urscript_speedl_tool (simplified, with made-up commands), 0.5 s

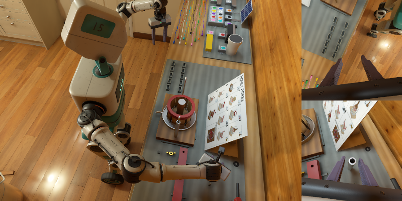R 331 1019 359, 37 82 44, 77 0 -63, 44. L 54 859 1095, 0 100 0, -94 0 -35, 62. Base. Camera 1178, 0 81 59, 100 0 0

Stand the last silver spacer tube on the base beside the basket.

right: speedl(in_tool([-0.003, 0.000, 0.005, 0.00, 0.00, 0.00]), a=5)
right: rq_move(248)
left: speedl(in_tool([0.000, 0.000, 0.000, 0.00, 0.00, 0.00]), a=5)
left: rq_move(131)
set_base([0.000, 0.000, 0.000])
